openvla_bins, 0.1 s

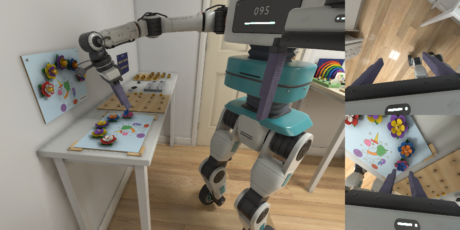R -200 -48 714, 27 75 61, -59 -37 72, 41. L 209 23 265, -2 89 45, -54 -39 75, 128. Base. Camera 352, 2 -89 -45

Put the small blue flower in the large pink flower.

127 129 127 128 128 128 81 128 128 128 128 128 128 255 128 128 128
